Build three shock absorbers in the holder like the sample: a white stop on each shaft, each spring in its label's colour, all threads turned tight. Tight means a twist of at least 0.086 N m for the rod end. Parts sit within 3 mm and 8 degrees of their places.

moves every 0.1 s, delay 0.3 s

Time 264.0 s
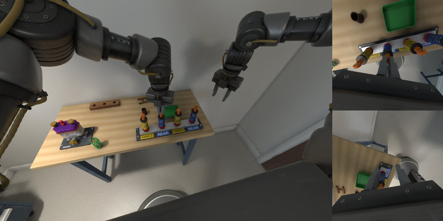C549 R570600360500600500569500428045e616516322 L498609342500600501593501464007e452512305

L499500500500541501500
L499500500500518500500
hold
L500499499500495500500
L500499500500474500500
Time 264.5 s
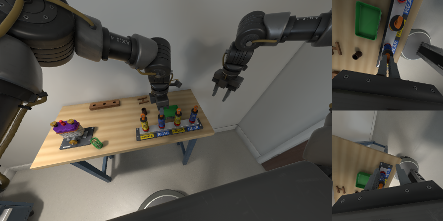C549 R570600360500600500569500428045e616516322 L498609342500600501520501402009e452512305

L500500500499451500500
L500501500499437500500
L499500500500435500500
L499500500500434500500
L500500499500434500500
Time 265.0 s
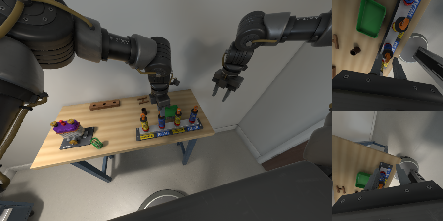C549 R570600360500600500569500428045e616516322 L498609342500600501547500412029e450514306

L500500499500434500500e499510504
L500500500500434501500e501504501
L500499500500434500500e502500500
L500499500500434500500e502498499
L500499500500434500500e500500500
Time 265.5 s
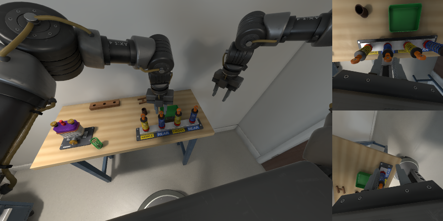C549 R570600360500600500569500428045e616516322 L498609342500600500600500503029e448522309

L500500500500435500500e500500500
L500500499500434500500e500500500
L499500500500438500471e499500500
L500500499500459500500
L500500500500481500500
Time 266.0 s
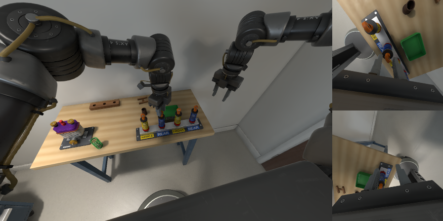C549 R570600360500600500569500428045e616516322 L498609342500600500542500591029e448522309

hold
L500500500500504500500
L500500500500526500500
L500500500500549500500
L500500500500563500500
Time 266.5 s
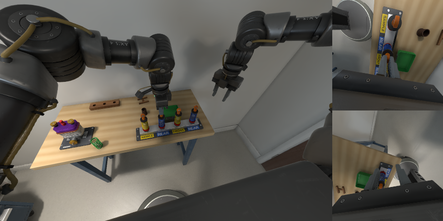C549 R570600360500600500569500428045e616516322 L498609342500600500483500599007e448522310

L500500499500566500500e507483493
L500500499500565500500
L500500499500565500500
L500500500500566500500
L500500500500566500500e506490494
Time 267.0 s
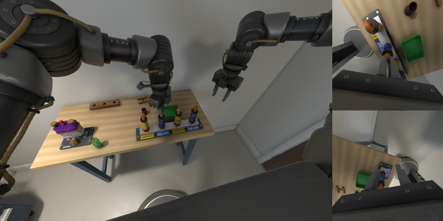C549 R570600360500600500569500428045e616516322 L498609342500600500556500583007e449518308

L500500500500566500500e503496497
L499500499500566500500e500500500
L499500500500566500500e500500500
L499500500500564500500e500499500
L500500500500556500500e500501501
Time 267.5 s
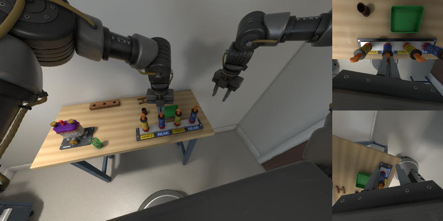C549 R570600360500600500569500428045e616516322 L498609342500600500599500486007e452512305

L500500500500547500500e500501501
L500500500500537500500
L500500499500529500500e501499499
L500500499501517500500
hold
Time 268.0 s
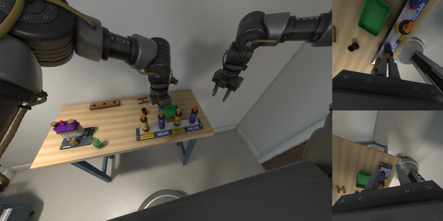C549 R570600360500600500569500428045e616516322 L498609342500600500543500410007e452512305

hold
hold
L499500500500500500522
hold
hold
hold
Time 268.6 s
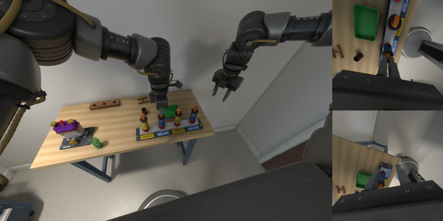C549 R570600360500600500569500428045e616516322 L498609342500600501517500402007e452511305

hold
hold
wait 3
R500488500 L500484500
R500478500e497485494 L500469500
R499479499e497485494 L500460500
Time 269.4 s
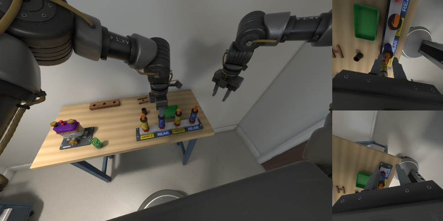C549 R570600360500600500569500428045e616516322 L497609342500600501517500402029e452511305

Re498492497 L500465498
R500499499 L500477499
L500491501
hold
hold
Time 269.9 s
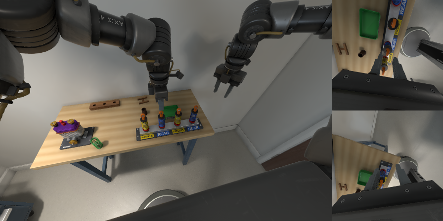C549 R570594360500600500569500428045e616512321 L498596342500600501517501402029e452504301

hold
hold
hold
R500499500
hold
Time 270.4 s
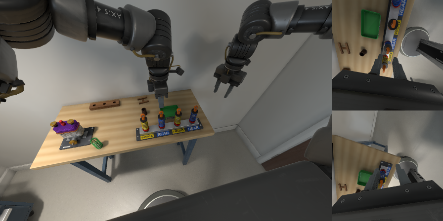C549 R570594360500600500569500428045e615512320 L498594342500600501517500402029e452502299

hold
hold
hold
hold
hold
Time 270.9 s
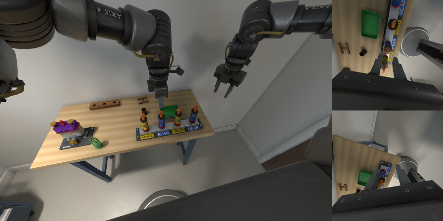C549 R570594360500600500569500428045e615511320 L498594342500600501517500402029e452502299

hold
hold
hold
hold
hold
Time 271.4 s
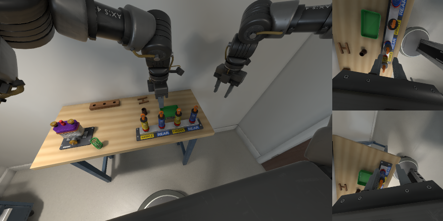C549 R570594360500600500569500428045e615511320 L498594342500600501517500402029e452502299

done
